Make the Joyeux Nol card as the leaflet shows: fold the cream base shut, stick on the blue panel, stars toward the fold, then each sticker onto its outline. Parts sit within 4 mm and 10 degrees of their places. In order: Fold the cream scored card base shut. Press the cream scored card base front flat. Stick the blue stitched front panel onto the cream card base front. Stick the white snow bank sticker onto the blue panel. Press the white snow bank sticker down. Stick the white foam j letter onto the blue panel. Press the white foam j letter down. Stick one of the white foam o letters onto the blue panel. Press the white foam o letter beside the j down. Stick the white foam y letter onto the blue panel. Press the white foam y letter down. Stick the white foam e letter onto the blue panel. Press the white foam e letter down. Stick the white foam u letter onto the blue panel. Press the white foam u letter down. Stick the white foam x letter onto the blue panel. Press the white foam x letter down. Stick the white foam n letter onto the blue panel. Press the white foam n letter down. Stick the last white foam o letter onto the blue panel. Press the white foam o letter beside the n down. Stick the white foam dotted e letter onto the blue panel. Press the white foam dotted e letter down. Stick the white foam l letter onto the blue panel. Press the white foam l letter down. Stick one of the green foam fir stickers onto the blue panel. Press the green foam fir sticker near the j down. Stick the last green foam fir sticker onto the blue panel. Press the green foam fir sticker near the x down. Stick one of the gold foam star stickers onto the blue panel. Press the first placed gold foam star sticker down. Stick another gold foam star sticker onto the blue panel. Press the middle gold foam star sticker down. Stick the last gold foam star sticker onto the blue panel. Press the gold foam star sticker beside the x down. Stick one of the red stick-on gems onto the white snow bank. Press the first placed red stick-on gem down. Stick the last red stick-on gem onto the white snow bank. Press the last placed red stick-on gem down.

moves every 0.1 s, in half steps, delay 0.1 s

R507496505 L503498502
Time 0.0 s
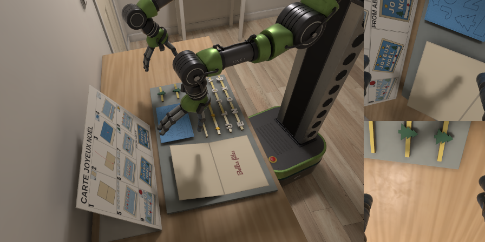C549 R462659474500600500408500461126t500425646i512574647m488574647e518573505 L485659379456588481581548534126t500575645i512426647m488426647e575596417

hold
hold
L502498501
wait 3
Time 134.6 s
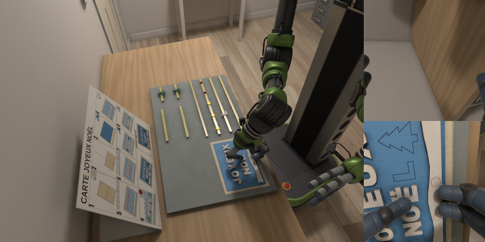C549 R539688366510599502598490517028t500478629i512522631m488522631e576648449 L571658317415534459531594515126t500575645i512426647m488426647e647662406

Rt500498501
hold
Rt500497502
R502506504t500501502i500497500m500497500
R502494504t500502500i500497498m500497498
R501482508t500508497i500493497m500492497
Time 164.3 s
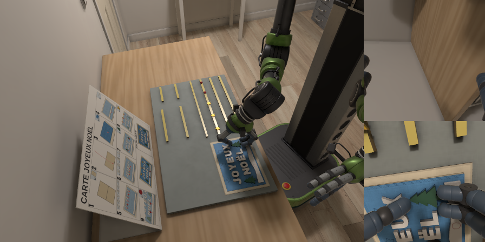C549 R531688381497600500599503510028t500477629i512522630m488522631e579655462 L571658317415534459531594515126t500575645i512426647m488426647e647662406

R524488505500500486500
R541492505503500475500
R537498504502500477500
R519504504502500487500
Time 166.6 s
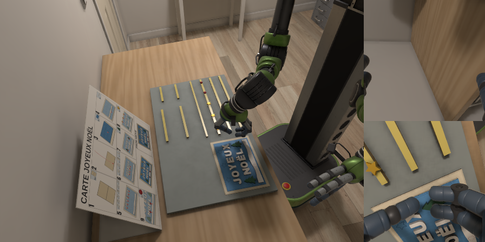C549 R529682389505600500598495481012t500485629i512514630m488514630e576654461 L571658317415534459531594515126t500575645i512426647m488426647e647662406

R466500534503536507500
R461504538503530507500
R455506542502522504500
R459510537500512503500
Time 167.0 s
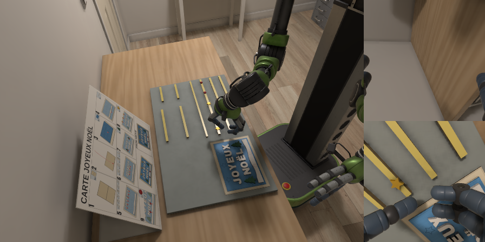C549 R523683395500600500592500460015t500484629i512515631m488515631e574654462 L571658317415534460531594515126t500575645i512426647m488426647e647662406

R469510530
R483508517
hold
hold
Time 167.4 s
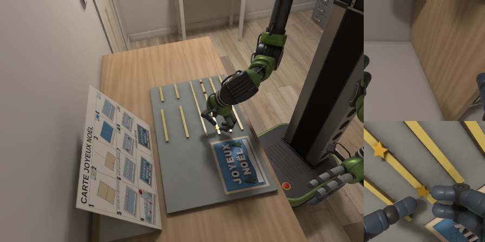C549 R517684400499600500589501455015t500484629i512515631m488515631e573654464 L571658317415534460531594515126t500575645i512426647m488426647e647662406

hold
R500508503
R500516503
R500520503
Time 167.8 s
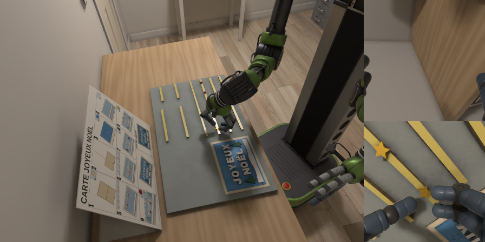C549 R516685400499600500590501455015t500484629i512515631m488515631e573655464 L571658317415534459531594515126t500575645i512426647m488426647e647662406

R500516503
hold
hold
hold
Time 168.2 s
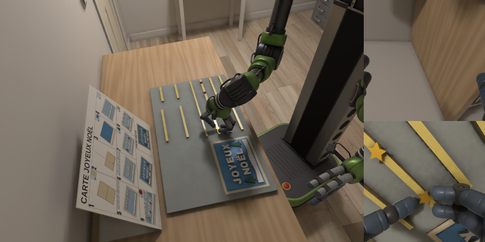C549 R516688400499600500589501455015t500484629i512515631m488515631e573655465 L571658317415534459531594515126t500575645i512426647m488426647e647662406

Rt500504500i500496500m500496500
Rt500505500i500495500m500495500
Rt500505500i500495500m500495500
Rt500505500i500495500m500495500
Rt500505500i500495500m500495500
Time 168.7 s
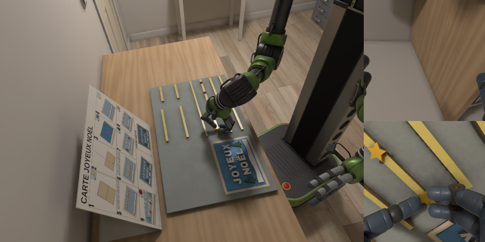C549 R516688400499600500589501455005t500488629i512511631m488511631e573655465 L571658317415534459531594515126t500575645i512426647m488426647e647662406

Rt500505500i500495500m500495500
R500500503t500500499i500499499m500499499
Rt500503498i500498498m500497498
Rt500503497
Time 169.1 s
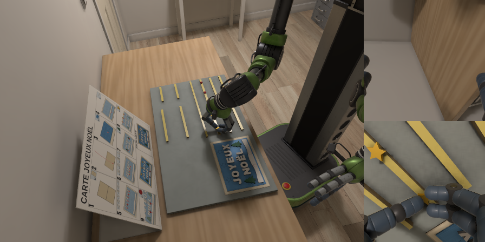C549 R516688400499600500589501455002t500490630i512509631m488509632e573655465 L571658317415534459531594515126t500575645i512426647m488426647e647662406

Rm500498498
hold
R500494503
R502484501
R501472491
R503466478
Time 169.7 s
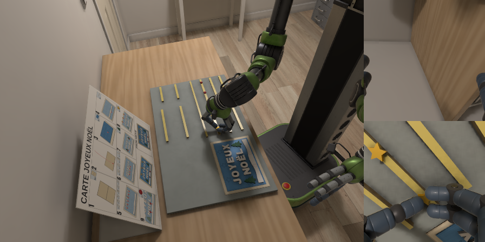C549 R516687400499600500589501455002t500491629i512509631m488509631e573655465 L571658317415534460531594515126t500575645i512426647m488426647e647662406

R505468452
R508476427
R510484399
R513490382
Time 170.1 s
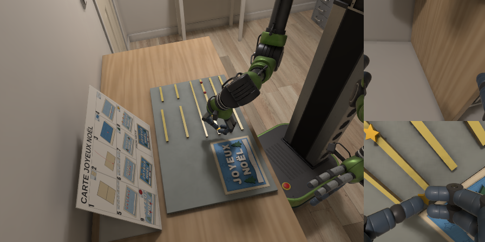C549 R517682393499600500589501455002t500491629i512509631m488509631e571652458 L571658317415534459531594515126t500575645i512426647m488426647e647662406

R513496372500502500500
R514500370
R514506377
R512508386497502500500
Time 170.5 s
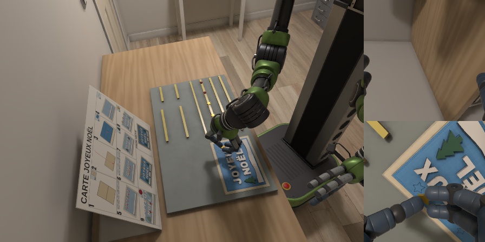C549 R519682370499600501589501455002t500491629i512509631m488509631e568640441 L571658317415534459531594515126t500575645i512426647m488426647e647662406

R510512404
R508514420
R506516443
R505514462
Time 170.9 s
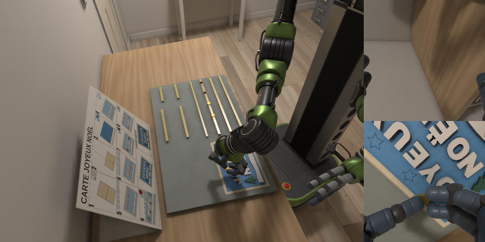C549 R520684352499600501589501454002t500491629i512509631m488509631e565623425 L571658317415534459531594515126t500575645i512426647m488426647e647662406

R504508481
hold
hold
hold
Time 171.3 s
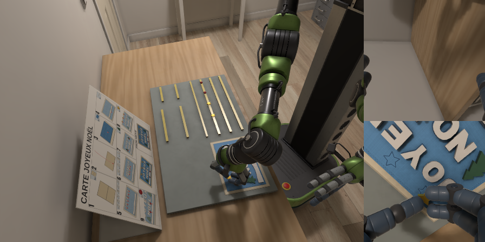C549 R521686346499600501589501454002t500491629i512509631m488509631e564614419 L571658317415534459531594515126t500575645i512426647m488426647e647662406

hold
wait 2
R501498506
hold
hold
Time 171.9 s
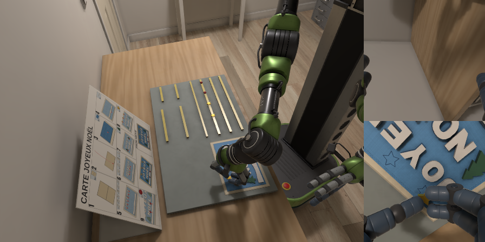C549 R521686346499600500589501454002t500491629i512509631m488509631e564614419 L571658317415534460531594515126t500575645i512426647m488426647e647662406

hold
hold
R499502504
R499506504500498500500
R499510504
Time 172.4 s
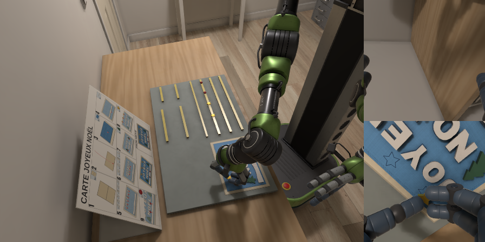C549 R521687347499600500589501454002t500491629i512509631m488509631e564615419 L571658317415534459531594515126t500575645i512426647m488426647e647662406

R499510504
hold
hold
R502498504
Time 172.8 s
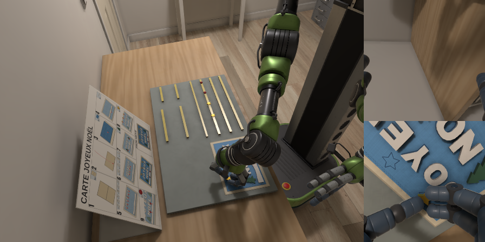C549 R520688347499600501589501455002t500491629i512509631m488509631e564614419 L571658317415534459531594515126t500575645i512426647m488426647e647662406

hold
hold
Rt500502499i500498499m500498499
Rt500501500i500499500m500499500
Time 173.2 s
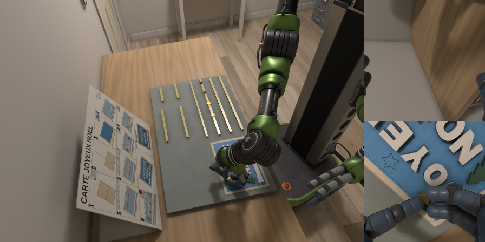C549 R520689347499600500589501455002t500491629i512509631m488509631e564614419 L571658317415534459531594515126t500575645i512426647m488426647e647662406

Rt500499500i500501500m500501500
Rt500498500i500503500m500503500
Rt500496500i500504500m500504500
Rt500494500i500506500m500505500
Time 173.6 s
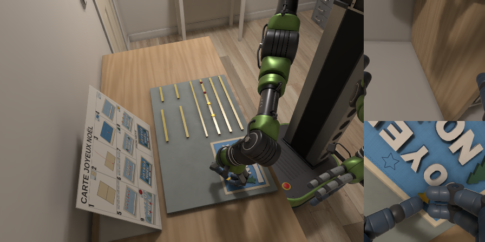C549 R520689347499600500589501455004t500489629i512511631m488511631e564614419 L571658317415534459531594515126t500575645i512426647m488426647e647662406

Rt500495500i500504500m500504500
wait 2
Rt500499500
hold
R500492503
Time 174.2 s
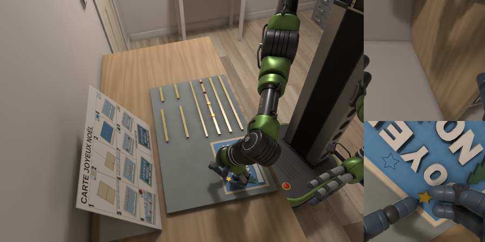C549 R520689347499600500589501455015t500484630i512515631m488515631e564614419 L571658317415534459531594515126t500575645i512426647m488426647e647662406

R503488502498500499500
R511488498494500488500
R521492495491500479500
R518498496491500481500
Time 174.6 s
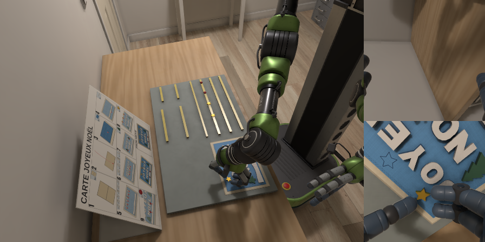C549 R522687346503600498589497455015t500483630i512515631m488515631e564615419 L571658317415534460531594515126t500575645i512426647m488426647e647662406

R511504498
R506512502
R503514502
R502512504
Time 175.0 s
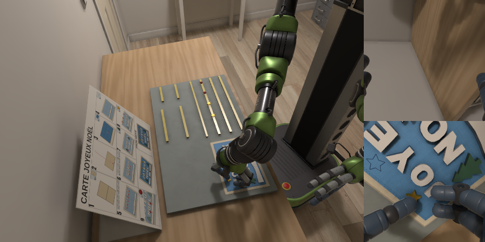C549 R523688345509599495589490455015t500484629i512515631m488515631e563616420 L571658317415534460531594515126t500575645i512426647m488426647e647662406

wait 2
Rt500499502
hold
R503504502t500498503
R503494502
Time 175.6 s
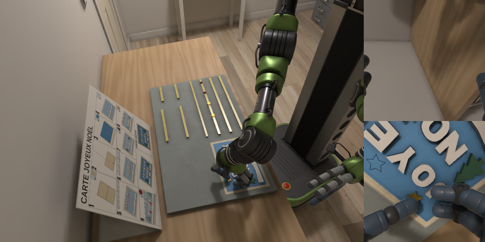C549 R523689345509600495589490455014t500485628i512515631m488515631e563615420 L571658317415534460531594515126t500575645i512426647m488426647e647662406

R503482507t500497503
R498470523
R494462547t500499500
R489464581t500501499
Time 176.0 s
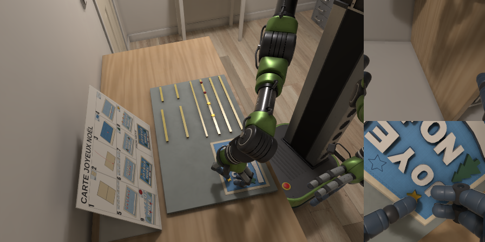C549 R523686346509599496589490455016t500482631i512515631m488515631e564618421 L571658317415534460531594515126t500575645i512426647m488426647e647662406

R487470608502500501500
R484480626504500505500
R482486629504500508500
R483492630506500509500
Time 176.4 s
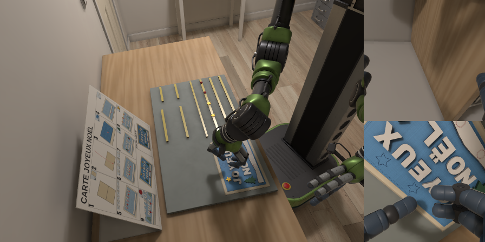C549 R521681362508600496589491455015t500483630i512515631m488515631e566635436 L571658317415534460531594515126t500575645i512426647m488426647e647662406

R480496631506500509500
R482500632506498509500
R480502631507500507500
R482506629505500506500
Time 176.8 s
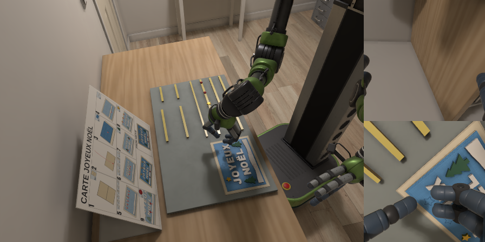C549 R518680385502600498589497455015t500483630i512515631m488515631e569648452 L571658317415534460531594515126t500575645i512426647m488426647e647662406

R481510626
R484514616
R486516598502500501500
R489516573
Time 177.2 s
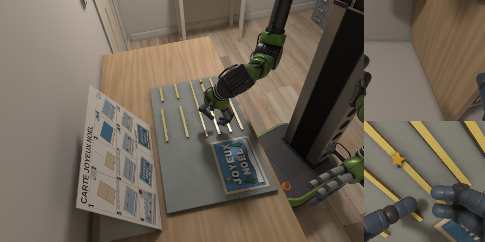C549 R515682407500600500589500455015t500483630i512515631m488515631e573656468 L571658317415534460531594515126t500575645i512426647m488426647e647662406

R493514551
R496508529
hold
hold
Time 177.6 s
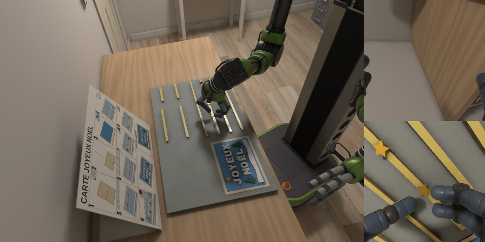C549 R513684417499600500589501455015t500483630i512515631m488515631e576658475 L571658317415534459531594515126t500575645i512426647m488426647e647662406

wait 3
R502500501
hold
hold
R502508501500498500500
R502516501
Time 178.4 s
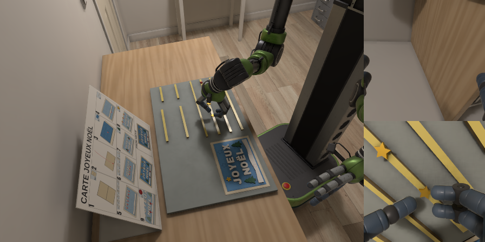C549 R513685417499600500589501455015t500483630i512515631m488515631e576659476 L571658317415534459531594515126t500575645i512426647m488426647e647662406

R502520501
R502516501
R502510501
hold
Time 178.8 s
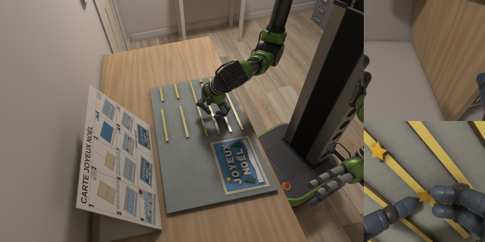C549 R513688417499600501590501456015t500483630i512515631m488515631e577659476 L571658317415534459531594515126t500575645i512426647m488426647e647662406

hold
hold
Rt500505500i500496500m500495500
Ri500495500
Rt500506500i500495500m500495500
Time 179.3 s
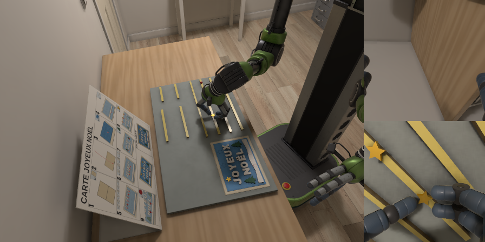C549 R513688417499600501590501456014t500484630i512515631m488515631e577659476 L571658317415534459531594515126t500575645i512426647m488426647e647662406

Rt500506500i500495500m500494500
Rt500506500i500495500m500495500
Rt500501500i500495500m500494500
Rt500502498i500499499m500498498
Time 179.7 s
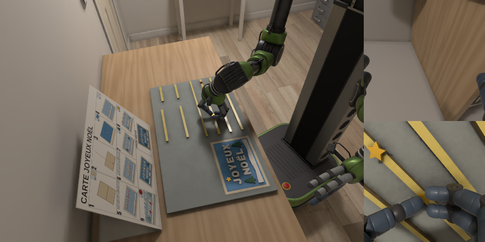C549 R513688417499600501590501456002t500491630i512509631m488509632e577659476 L571658317415534459531594515126t500575645i512426647m488426647e647662406

Rt500504496i500498497m500497497
Rt500505497i500498498
R500500503t500504498i500498499
hold
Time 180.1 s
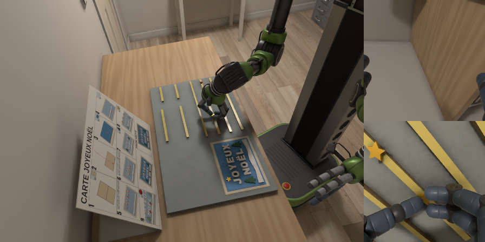C549 R513688417499600501590501456002t500490630i512509631m488509631e577659476 L571658317415534459531594515126t500575645i512426647m488426647e647662406

R500494503
R502486501
R502474494
R503468485
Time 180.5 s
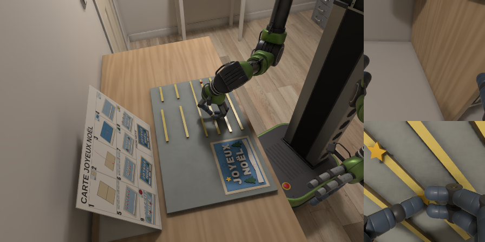C549 R513687417499600501590501456001t500490630i512509631m488509631e577659476 L571658317415534459531594515126t500575645i512426647m488426647e647662406

R505470462
R508476437
R509484411
R511488395
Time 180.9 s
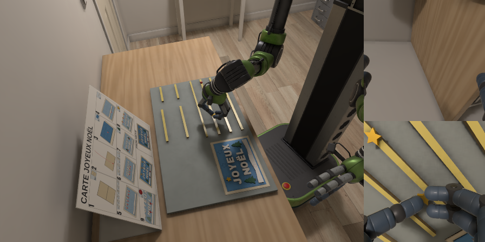C549 R514683411499600500590501456001t500490630i512509631m488509631e574657471 L571658317415534459531594515126t500575645i512426647m488426647e647662406

R511494388500502500500
R512496386
R514500387
R514504387497502500500
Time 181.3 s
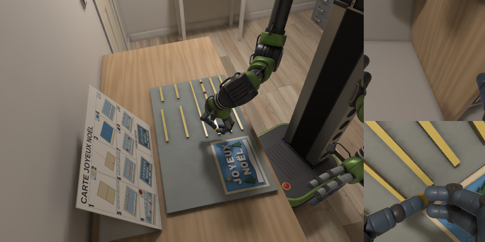C549 R515682392499600501589501455001t500490630i512509631m488509631e570651457 L571658317415534459531594515126t500575645i512426647m488426647e647662406

R512508393
R512510400
R510512417
R509512433
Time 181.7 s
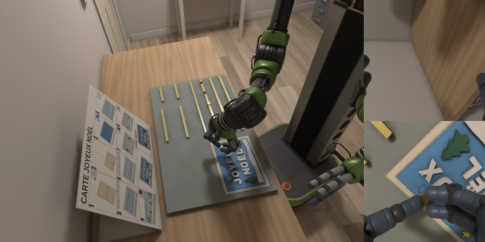C549 R517683372499600501589501454001t500490630i512509631m488509631e567641442 L571658317415534459531594515126t500575645i512426647m488426647e647662406

R505512452
R504512466
R503508482
hold
